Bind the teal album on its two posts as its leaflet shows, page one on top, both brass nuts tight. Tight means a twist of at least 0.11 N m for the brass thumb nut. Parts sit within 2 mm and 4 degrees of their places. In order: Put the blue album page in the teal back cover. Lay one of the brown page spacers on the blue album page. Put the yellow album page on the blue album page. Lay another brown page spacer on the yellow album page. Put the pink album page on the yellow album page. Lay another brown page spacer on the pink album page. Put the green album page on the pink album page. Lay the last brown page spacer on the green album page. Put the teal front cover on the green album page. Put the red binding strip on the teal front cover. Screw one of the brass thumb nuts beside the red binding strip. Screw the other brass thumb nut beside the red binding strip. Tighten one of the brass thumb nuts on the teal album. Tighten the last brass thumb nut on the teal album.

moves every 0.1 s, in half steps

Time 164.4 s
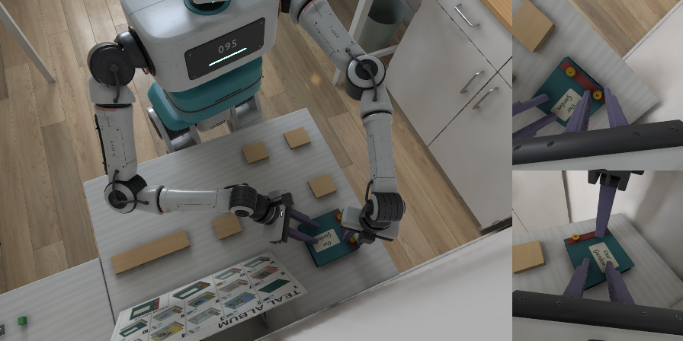C566 R545751316575566489485500401035e422719332 L571751312500600500597499474028e564669386

L500500500501500502472
hold
L498502501
hold
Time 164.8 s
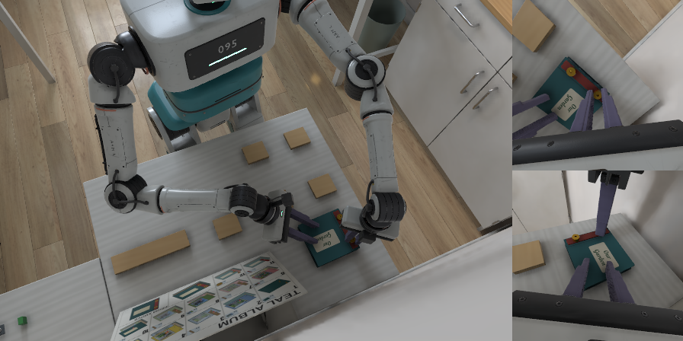C566 R545751316575566489485500401035e422719332 L571751312500600500597500475017e564669386

L500502500502508499500
L500502500502548499500
L500502500500592500500
L500502500498612501500
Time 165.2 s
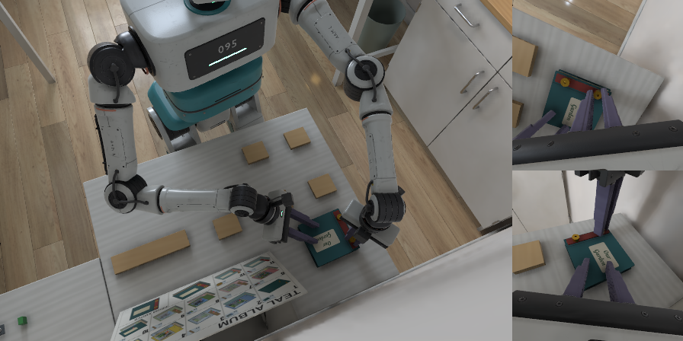C566 R545751316575566489485500401035e422719332 L571751312500600500575500434017e563669385

L500502500500616500500
L500502500500616500500
L497502499501616502500
L497502499501616502500
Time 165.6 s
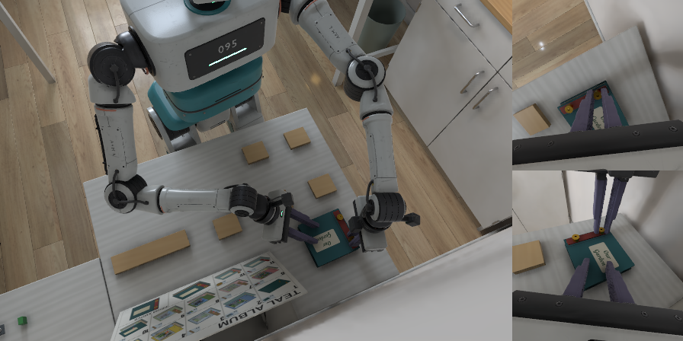C566 R545751316575566489485500401035e422719332 L571751312500600500497500400016e564670386

L498502501500616500500
L498502501500616500500
L498502501501618502500
L498502501501618502500
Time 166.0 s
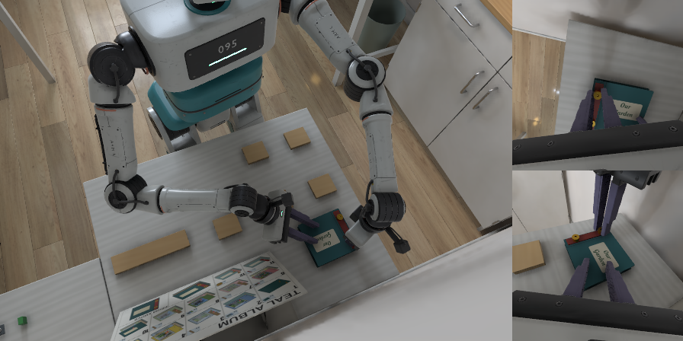C566 R545751316575566489485500401035e422719332 L571751312500600500428500431016e564670386

L498502501501616502500
L498502501500616500500
L498502501500616500500
L501502502503616501500
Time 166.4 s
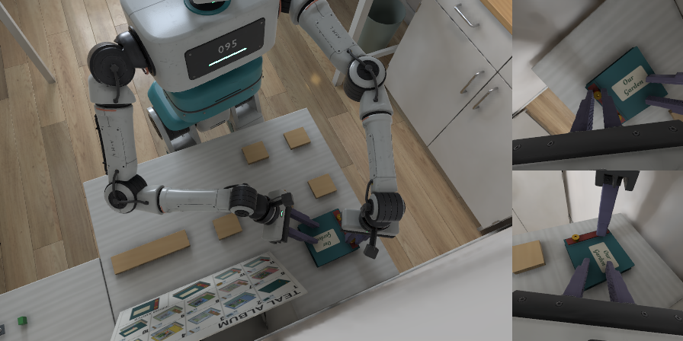C566 R545751316575566489485500401035e422719332 L571751312500600500403500523016e564671386

L501502502503616501500
L501502502500616500500
L500502500500616500500
L500502500501616502500e495494498
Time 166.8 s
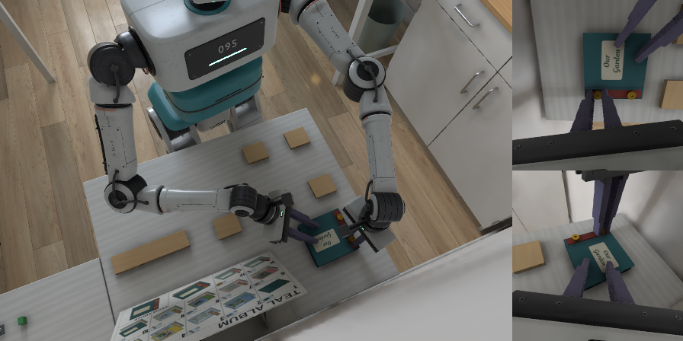C566 R545751316575566489485500401035e422719332 L571751312500600500455500589016e564671386

L500502500500616500500
L502502499500616500500
L502502499500616500500
L502502499500616500500
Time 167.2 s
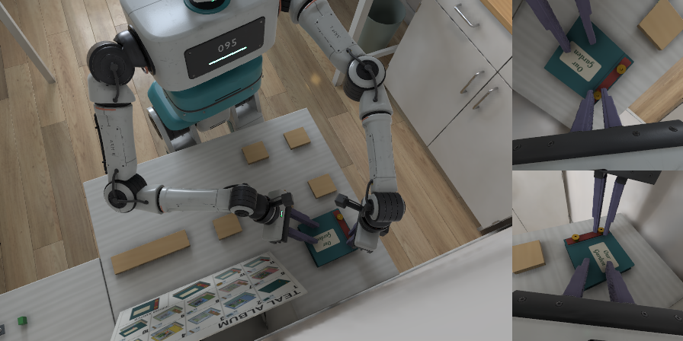C566 R545751316575566489485500401035e421719332 L571751312500600500540500591016e564670386

L502502499500616500500
L501502497500616500500
L501502497500608500512
L501502497500568500500
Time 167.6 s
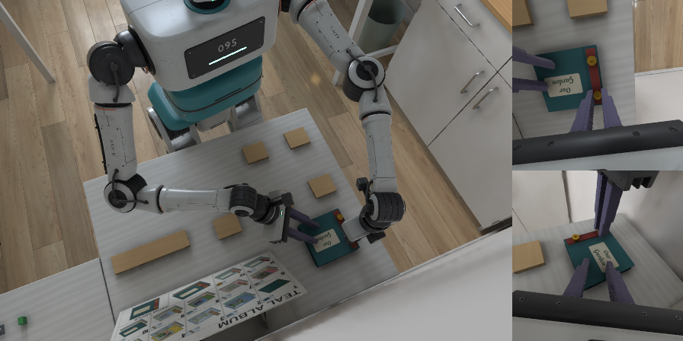C566 R545751316575566489485500401035e421719332 L571751312500600500592500540016e564671386

hold
hold
L500500500500492500500
L500500500500450500500
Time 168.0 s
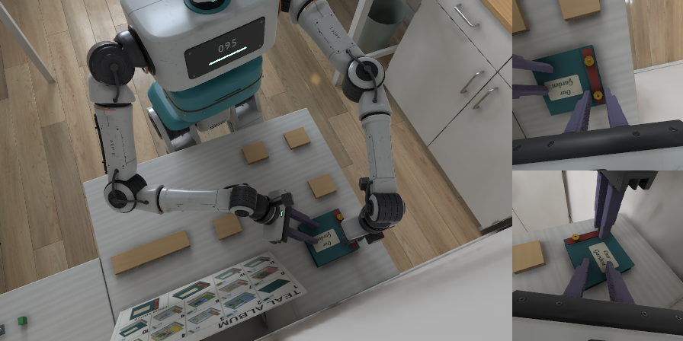C566 R545751316575566489485500401035e421719332 L571751312500600500593500537028e563671386

L502500499500406500500
L502500499500388500500
L499500498500386500500
L499502498500384500500
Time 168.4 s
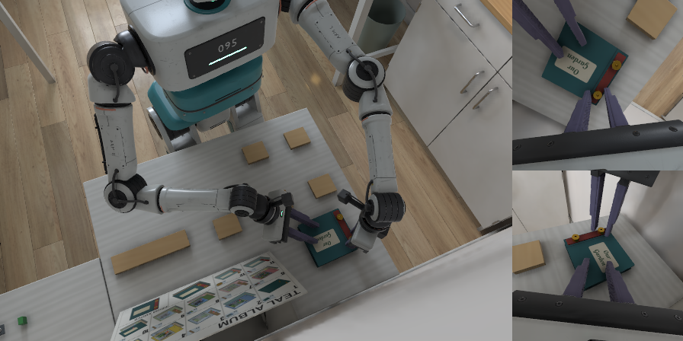C566 R545751316575566489485500401035e421719332 L571751312500600500535500594028e564671386

L500502500500384500500
L500502500500384500500
L502500499500384500500
L500500500500384500500
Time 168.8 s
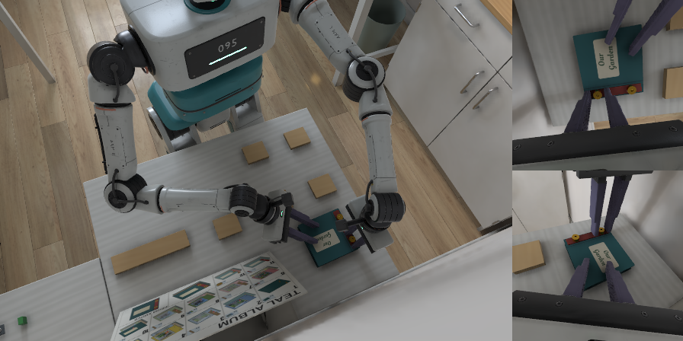C566 R545751316575566489485500401035e421719332 L571751312500600500450500587028e564671386

L500500500500384500500
L500502500500384500500
L499502498500384500500
L499502498500384500500
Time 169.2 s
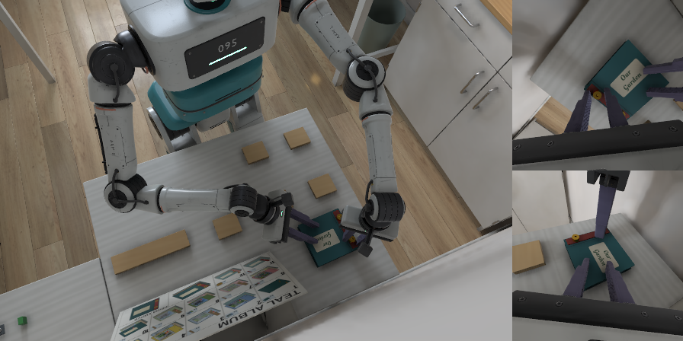C566 R545751316575566489485500401035e421719332 L571751312500600500401500517028e564670386

L502500499500384500500
L502500499502384499500
L502502499502384499500
L500502500500384500500
